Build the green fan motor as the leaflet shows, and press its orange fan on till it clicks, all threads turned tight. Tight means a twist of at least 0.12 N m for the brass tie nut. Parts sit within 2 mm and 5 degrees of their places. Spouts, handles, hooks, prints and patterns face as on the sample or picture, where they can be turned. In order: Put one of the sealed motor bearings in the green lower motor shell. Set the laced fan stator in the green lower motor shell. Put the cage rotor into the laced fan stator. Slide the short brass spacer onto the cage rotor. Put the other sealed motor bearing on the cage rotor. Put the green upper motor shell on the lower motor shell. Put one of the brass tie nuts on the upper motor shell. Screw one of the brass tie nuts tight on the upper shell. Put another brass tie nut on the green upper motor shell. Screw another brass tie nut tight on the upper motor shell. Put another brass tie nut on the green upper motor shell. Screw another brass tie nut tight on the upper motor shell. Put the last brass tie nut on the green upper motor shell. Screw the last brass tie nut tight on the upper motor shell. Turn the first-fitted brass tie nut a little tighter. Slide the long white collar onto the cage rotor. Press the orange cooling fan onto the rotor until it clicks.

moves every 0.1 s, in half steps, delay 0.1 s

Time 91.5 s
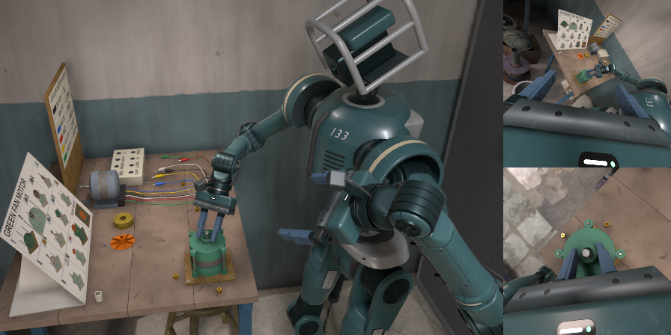C530 R471715519476582448409500542034e503685618 L520617419436543564550460577110e600652394

R499516502
R499516502
hold
R500500500500500500500
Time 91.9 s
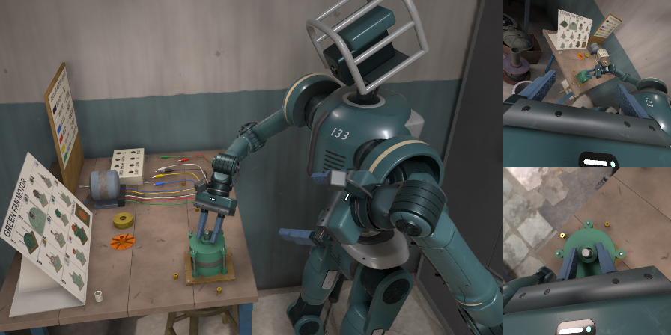C530 R471716519476582448409500542034e503686618 L520617419436543564550460577110e600652394

hold
hold
hold
hold
hold
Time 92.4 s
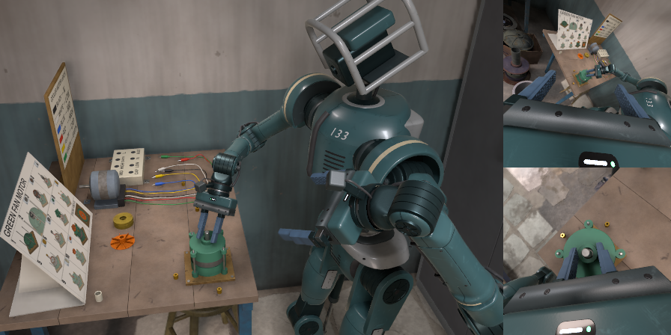C530 R471716519476582448409500542034e503686618 L520617419436543564550460577110e600652394

R501506503503500499500
R501516503
R501524506
R503534507
R505540508
R506548509
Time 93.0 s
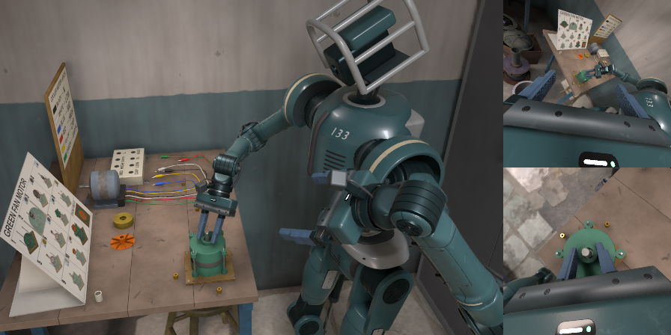C530 R471717519475581447409500542034e504686619 L520616419436543564550460577110e600652394

R506554509
R506556509
hold
hold
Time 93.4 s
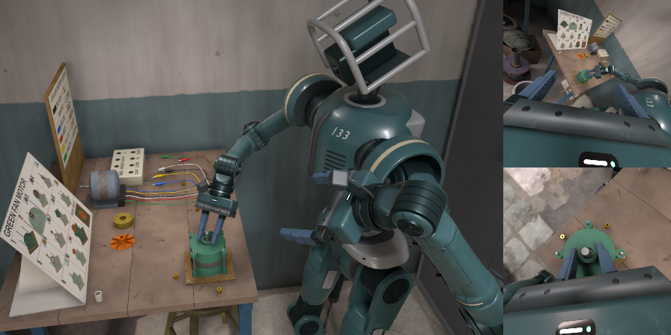C530 R471717519474579444410500543034e505686620 L520617419436543564550460577110e600652394

R505530508
R502510504
R501502503
R501502503507498497510
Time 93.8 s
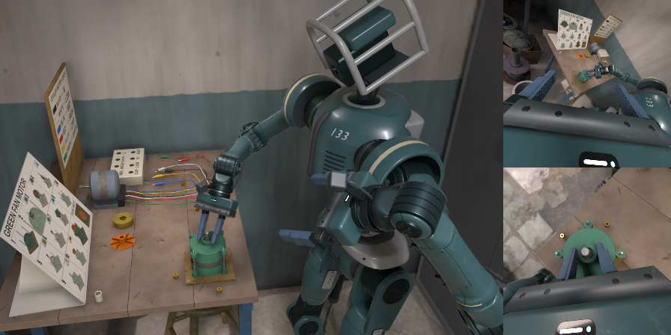C530 R471717519475581447410500543034e504686619 L520617419436543564550460577110e600652394

hold
hold
hold
R500502500500500500500
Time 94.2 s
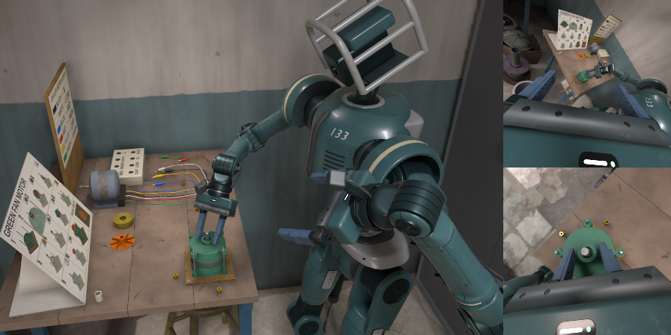C530 R471717519476583449409500542044e503686618 L520617419436543564550460577110e600652394

hold
hold
R500474500503500499500
R500448500503498499500
R497438498503490502500
